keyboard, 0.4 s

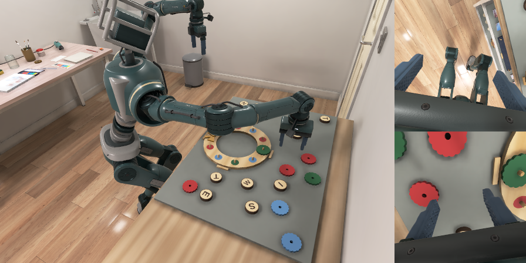R 328 680 752, 2 100 9, -94 -1 34, 68. L -25 466 1290, 0 100 0, 40 0 -92, 110. Base. Camera 760, -4 62 79, 100 7 0

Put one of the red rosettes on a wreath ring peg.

R> d60 f16 s19 i3 e24 l2
